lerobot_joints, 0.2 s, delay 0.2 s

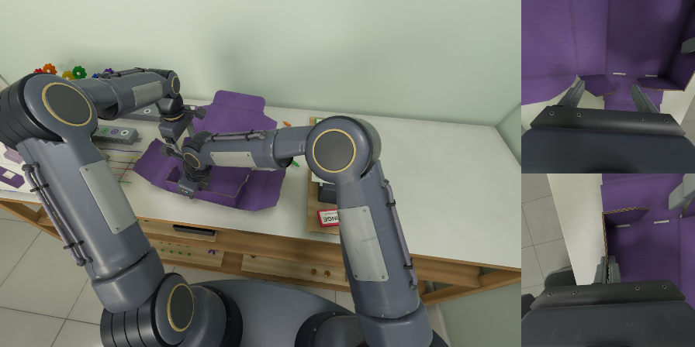R joints -38 66 23 74 -33 43 -12, 387 290 801, 4 37 -93, 99 -11 0, 3. L joints 16 35 7 78 -26 64 -98, 537 352 838, 2 0 -100, -99 13 -2, 86. Torso joints 398. Base. Camera 45 14 1403, 59 10 -80, 17 -98 0
{"right_j1.pos": -38.4, "right_j2.pos": 66.4, "right_j3.pos": 23.4, "right_j4.pos": 74.2, "right_j5.pos": -33.0, "right_j6.pos": 42.8, "right_j7.pos": -11.7, "right_grip.pos": 2, "left_j1.pos": 16.4, "left_j2.pos": 35.0, "left_j3.pos": 6.6, "left_j4.pos": 77.7, "left_j5.pos": -26.0, "left_j6.pos": 64.4, "left_j7.pos": -98.0, "left_grip.pos": 78, "t1.pos": 397.9, "forward.pos": 0.0, "left.pos": 0.0, "turn_left.pos": 0.0}

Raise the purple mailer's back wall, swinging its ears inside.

{"right_j1.pos": -38.6, "right_j2.pos": 66.7, "right_j3.pos": 22.7, "right_j4.pos": 74.2, "right_j5.pos": -33.2, "right_j6.pos": 42.3, "right_j7.pos": -10.9, "right_grip.pos": 0, "left_j1.pos": 17.4, "left_j2.pos": 33.1, "left_j3.pos": 6.4, "left_j4.pos": 80.2, "left_j5.pos": -25.8, "left_j6.pos": 64.6, "left_j7.pos": -98.7, "left_grip.pos": 77, "t1.pos": 397.4, "forward.pos": -0.1, "left.pos": 0.2, "turn_left.pos": 0.0}
